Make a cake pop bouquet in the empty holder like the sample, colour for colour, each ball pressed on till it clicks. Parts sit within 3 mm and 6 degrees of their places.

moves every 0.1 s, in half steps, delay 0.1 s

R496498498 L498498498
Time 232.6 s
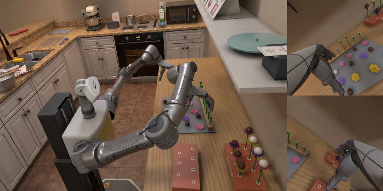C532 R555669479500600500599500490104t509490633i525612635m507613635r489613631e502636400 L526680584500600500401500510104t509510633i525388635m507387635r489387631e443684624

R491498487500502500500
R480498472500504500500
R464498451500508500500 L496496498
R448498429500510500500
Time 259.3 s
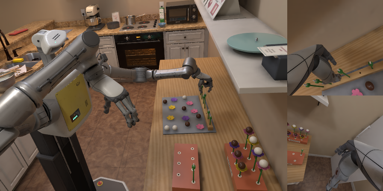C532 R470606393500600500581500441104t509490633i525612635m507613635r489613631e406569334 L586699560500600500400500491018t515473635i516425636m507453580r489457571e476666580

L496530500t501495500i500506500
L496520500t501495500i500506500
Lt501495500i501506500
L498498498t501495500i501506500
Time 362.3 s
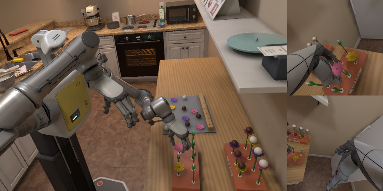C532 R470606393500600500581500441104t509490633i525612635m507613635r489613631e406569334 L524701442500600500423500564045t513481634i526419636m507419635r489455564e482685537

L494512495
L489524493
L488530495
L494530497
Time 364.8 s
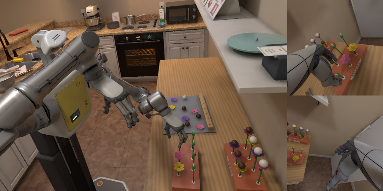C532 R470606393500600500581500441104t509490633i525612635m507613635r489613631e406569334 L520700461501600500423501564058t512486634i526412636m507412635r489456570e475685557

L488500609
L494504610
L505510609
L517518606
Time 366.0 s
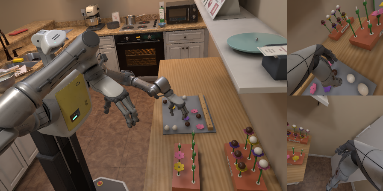C532 R470606393500600500581500441104t509490633i525612635m507613635r489613631e406569334 L536715525500600500411500545058t513486634i526412636m507412635r489456571e448676595

L552538577500472498500
L548538574500474498500
L537528557502480498500
L523520536502486500500
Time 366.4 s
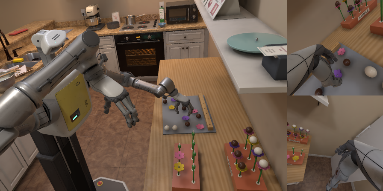C532 R470606393500600500581500441104t509490633i525612635m507613635r489613631e406569334 L547724542500600499404500527057t513486634i526412636m507412635r489456571e447678595

L511508517
hold
hold
hold
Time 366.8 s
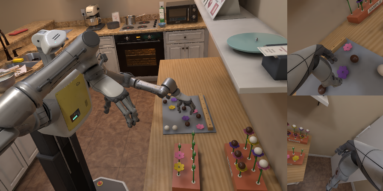C532 R470606393500600500581500441104t509490633i525612635m507613635r489613631e406569334 L549726545500600500403500523057t513486634i526412636m507412635r489456571e447678594

hold
hold
L498498498
L498498496
hold
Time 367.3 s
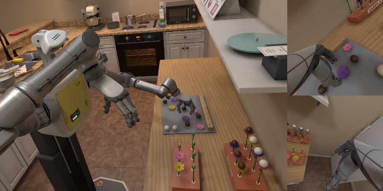C532 R470606393500600500581500441104t509490633i525612635m507613635r489613631e406569334 L549726545500600500403500523057t513486634i526412636m507412635r489456571e447679594

hold
hold
L498512500
L498528498
L498536498
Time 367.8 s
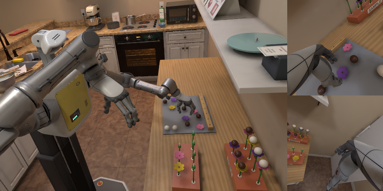C532 R470606393500600500581500441104t509490633i525612635m507613635r489613631e406569334 L549727545500600500403500523057t513486634i526412636m507412635r489456571e447679593

L498536498500502498500
L496534500
L496526500
L498516500
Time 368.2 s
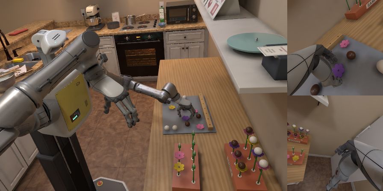C532 R470606393500600500581500441104t509490633i525612635m507613635r489613631e406569334 L549736545500600500403500524057t513486634i526412636m507412635r489456571e446683591

hold
hold
hold
Lt501497500i500503500m500503500
Lt501495500i500505500m500505500
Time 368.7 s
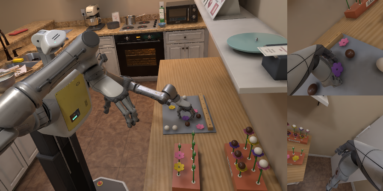C532 R470606393500600500581500441104t509490633i525612635m507613635r489613631e406569334 L549737545500600500403500524057t513486634i525412636m507413635r489456571e446683590

Lm500505500
Lt501495500i500505500m500505500
Lt501496500i500506500m500505500
Lt501496500i500506500m500505500
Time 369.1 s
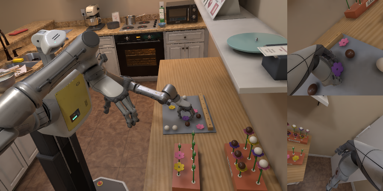C532 R470606393500600500581500441104t509490633i525612635m507613635r489613631e406569334 L549737544500600500403500524048t513482634i526418636m507419635r489456571e446683590

Lt500499500i500501500m500501500
Lt500494499i500502499m500501499r500500499
Lt501493499m500501499r500500497
Lt501492499i499503499m500503499
Lr500500497
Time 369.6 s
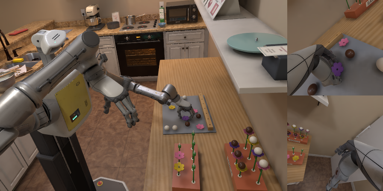C532 R470606393500600500581500441104t509490633i525612635m507613635r489613631e406569334 L549737545500600500403500523046t513482634i526419635m507420635r489456569e446683590

Lr500500497
hold
Lt500494499i500503500r500499497
hold
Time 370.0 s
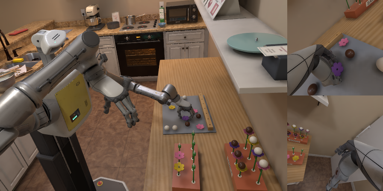C532 R470606393500600500581500441104t509490633i525612635m507613635r489613631e406569334 L549737544500600500403500524046t513482634i526419635m507420635r489456565e446683590

L498490500
L496478500500502500500
L491464489500504500500
L482456472500508500500
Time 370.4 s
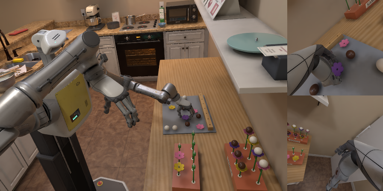C532 R470606393500600500581500441104t509490633i525612635m507613635r489613631e406569334 L549733544500600500403500525045t513481634i526419635m507420635r489455564e446682592

L474454456500510500500
L465454439500510500500
L458456428500512500500
L453458422500514500500
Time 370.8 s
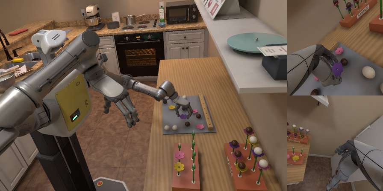C532 R470606393500600500581500441104t509490633i525612635m507613635r489613631e406569334 L542724532501600501405500532045t513481634i526419635m507420635r489455564e447681592

L451458417498514502500
L451458415498514502500
L451458415500514500500
L449460415500514500500
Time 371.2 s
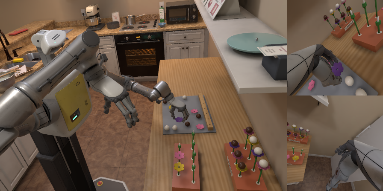C532 R470606393500600500581500441104t509490633i525612635m507613635r489613631e406569334 L532715514501600500409500542045t513481634i526419635m507420635r489455564e450683588

L451458413500516502500
L453460414500516502500
L460462410500514502500
L468464407498514500500
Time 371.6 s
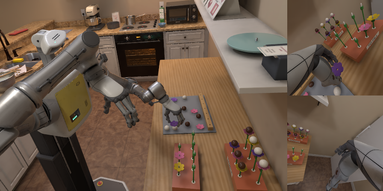C532 R470606393500600500581500441104t509490633i525612635m507613635r489613631e406569334 L523708497500600501414500551045t513481634i526419635m507420635r489455564e456684582

L480468402498514500500
L495474399500514502500
L511480401500512502500
L520486407498510500500
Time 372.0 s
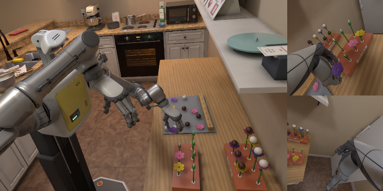C532 R470606393500600500581500441104t509490633i525612635m507613635r489613631e406569334 L522702473500600501420500560045t513481634i526419635m507420635r489455564e471686563

L523492424498508500500
L521494448500506500500
L515496469498504498500
L505498490498502498500
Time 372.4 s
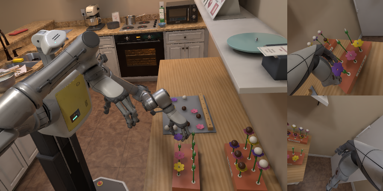C532 R470606393500600500581500441104t509490633i525612635m507613635r489613631e406569334 L527701460500600501423500563045t513481634i526419635m507420635r489455564e477685552

L500498500
hold
hold
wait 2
L498500504
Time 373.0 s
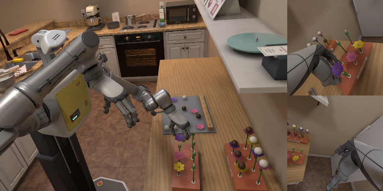C532 R470606393500600500581500441104t509490633i525612635m507613635r489613631e406569334 L527701460500600500423500564045t513481634i526419635m507420635r489455564e477685551

hold
L498498504
hold
Lt500494500
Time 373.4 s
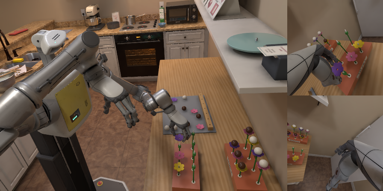C532 R470606393500600500581500441104t509490633i525612635m507613635r489613631e406569334 L527701460500600500423500564045t513481634i526419635m507420635r489455564e477685552

L498500500t500494500
L498512500t500494500
L498526500t500494499
L498532500
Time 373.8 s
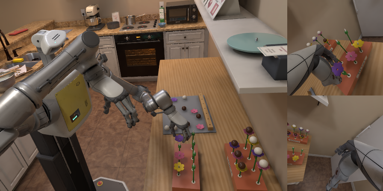C532 R470606393500600500581500441104t509490633i525612635m507613635r489613631e406569334 L527704460500600500423500564045t513481634i526419635m507420635r489455564e476686552

L498530500t500494499
L498526500
L498522500
L498520496t500494499
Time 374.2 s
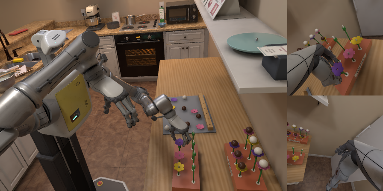C532 R470606393500600500581500441104t509490633i525612635m507613635r489613631e406569334 L527710460500600500423500564045t513481634i526419635m507420635r489455564e474689552

L497518490t500494499i499504499
L497510492t500494500
Lt500494500
Lt500494500i499503500
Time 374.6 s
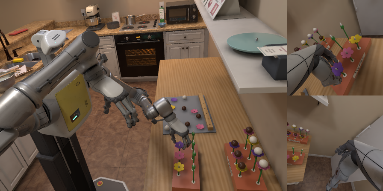C532 R470606393500600500581500441104t509490633i525612635m507613635r489613631e406569334 L527712458500600500423500564045t513482634i526420635m507420635r489455564e473690551

Lt500493499
Lt500495499i500502500m500502500
L500500502t500498500i500501500m500501500
Lt500501500i500500499m500500499
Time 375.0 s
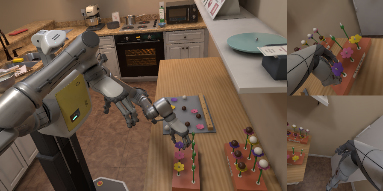C532 R470606393500600500581500441104t509490633i525612635m507613635r489613631e406569334 L527713458500600500423500564046t513482634i526419635m507420635r489455564e473690551

L498500502t500501500m500499499
L498498502t500501500i500499500m500499500
L498488500t500501500i500498500m500498500
L498476500t500503500i500496500m500496500
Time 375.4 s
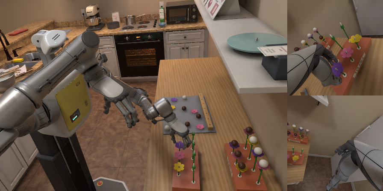C532 R470606393500600500581500441104t509490633i525612635m507613635r489613631e406569334 L527712458500600500423500564049t513483634i526418635m507419635r489455564e473690551

L498466502t499504500i500495500m500494500r500501502
L498460504t500503500r500501505
L497458508500494500500t500501500r500501505
L495458514500488500500r500500504
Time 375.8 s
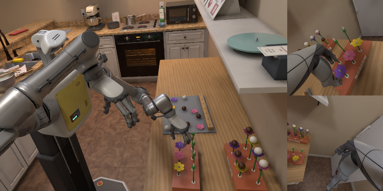C532 R470606393500600500581500441104t509490633i525612635m507613635r489613631e406569334 L527705459500600500423500563057t512487634i526413635m507413635r489456567e475688551

L492462521500484500500r500500503
L491466529500480500500t500499500
L491474539500476500500
L492480545500474500500e494500518
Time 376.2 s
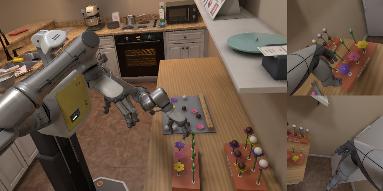C532 R470606393500600500581500441104t509490633i525612635m507613635r489613631e406569334 L525697465501600500413501550057t513486634i526413635m507413635r489456571e475687552

L495488552502474500500
L499494556502472500500
L505502559500470500500
L511508561500468500500
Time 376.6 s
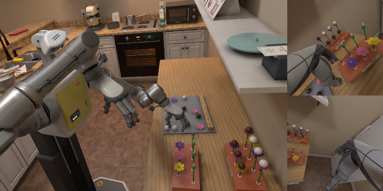C532 R470606393500600500581500441104t509490633i525612635m507613635r489613631e406569334 L525696476500600500405501531057t513486634i526413635m507413635r489456571e472689557

L517512560502466500500
L521516560502464500500
L525518558500464500500
L529520559500464500500
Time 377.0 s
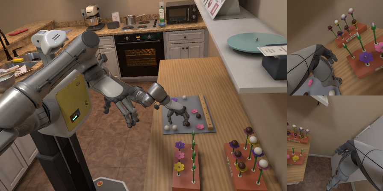C532 R470606393500600500581500441104t509490633i525612635m507613635r489613631e406569334 L530700489500600499400500505057t513486634i526413635m507413635r489456571e467691560

L533520557502464500500
L535522555502464500500e498500504
L537522553502462500500e500500502
L539522554502462498500
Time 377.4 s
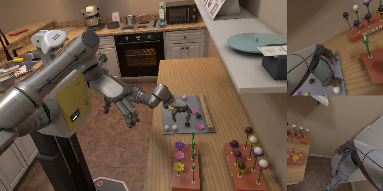C532 R470606393500600500581500441104t509490633i525612635m507613635r489613631e406569334 L537705502499600500403499477057t513486634i526413635m507413635r489456571e466691561

L539522554500462498500
L539522554500462498500
L540524552502464500500
L540522552502464500500
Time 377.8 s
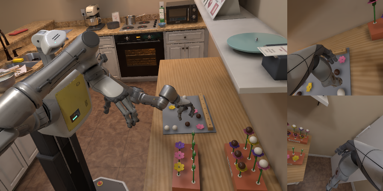C532 R470606393500600500581500441104t509490633i525612635m507613635r489613631e406569334 L546710513499600500413499451057t513486634i526413635m507413635r489456571e466692559

L540522552500464498500e513494489
L540522552500466498500e515492491
L540522552502468498500
L540522552502468498500
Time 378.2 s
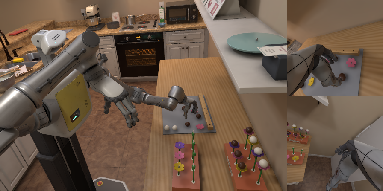C532 R470606393500600500581500441104t509490633i525612635m507613635r489613631e406569334 L555715525499600500428500430057t513486634i526413635m507413635r489456571e468691557

L540522550500470498500
L538522549500472500500
L538520547500474500500
L536518545500476498500
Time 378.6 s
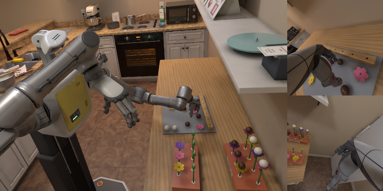C532 R470606393500600500581500441104t509490633i525612635m507613635r489613631e406569334 L564720536499600500445499417057t513486634i526413635m507413635r489456571e473689554

L530518543502478498500
L529514537502480498500e525482488
L522512528500486498500e521482492
L516508521500492498500e515488493
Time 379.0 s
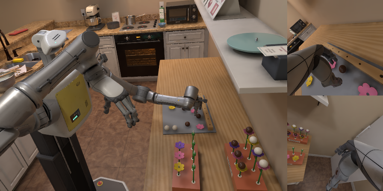C532 R470606393500600500581500441104t509490633i525612635m507613635r489613631e406569334 L570724543499600500457500410057t513486634i526413635m507413635r489456571e476687552

L507502513500496498500
hold
hold
hold
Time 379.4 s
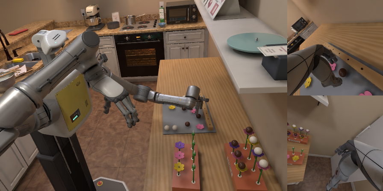C532 R470606393500600500581500441104t509490633i525612635m507613635r489613631e406569334 L572725546500600500459500409057t513486634i526413635m507413635r489456571e477685552

hold
hold
L498498498
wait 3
L498508498t501497500i500504501m500503501
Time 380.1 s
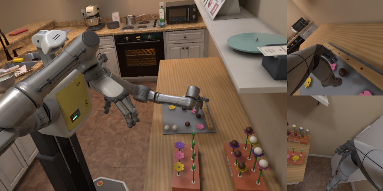C532 R470606393500600500581500441104t509490633i525612635m507613635r489613631e406569334 L572725545500600500459500409057t513486634i526413635m507413635r489456571e477685552

L498520498t501495500i500505501m500504501
L500528498i500505500m500505500
L500530498t501496500i500506500m500505500
L498528498t501496500i500506500m500505500
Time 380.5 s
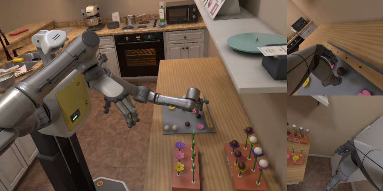C532 R470606393500600500581500441104t509490633i525612635m507613635r489613631e406569334 L572730545500600500459500409048t513482634i526418636m507417635r489456571e477686550

L496522500t501496500i500506500m500505500
L496512502t501496500i500506500m500505500
L498502500500500500500t501496500i500506500m500505500
Lt501496500i500506500m500505500
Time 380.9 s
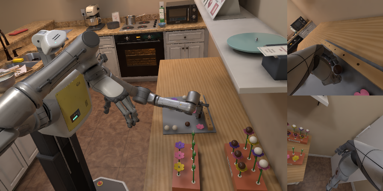C532 R470606393500600500581500441104t509490633i525612635m507613635r489613631e406569334 L572734545500600500459500409037t514477634i526425636m507423635r489456571e476687550

Lt501495500i500507500m500505500
Lt501495500i500507500m500505500
Lt501495500i500504500m500505500
Lt500500499i499501499m500505500
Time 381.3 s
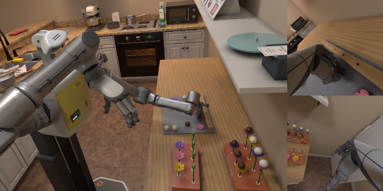C532 R470606393500600500581500441104t509490633i525612635m507613635r489613631e406569334 L572734545500600500459500409026t515473635i526432636m507430636r489456571e477687549

Lm500503500
Lt501491498i499507498m500502498r500500499
Lt502483497i499509498m500504498r500500497
Lt502484497m500504498
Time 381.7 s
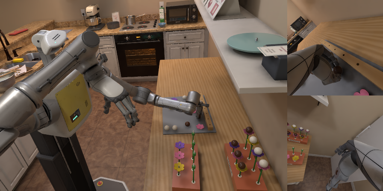C532 R470606393500600500581500441104t509490633i525612635m507613635r489613631e406569334 L572734545500600500459500409024t515473634i526434636m507432635r489456571e477687549

Lt501486497i499508498r500500497
Lt501487497i499509497m500505498r500500497
Lt501487497r500500497
L498496500t501486497i498509497r500500497
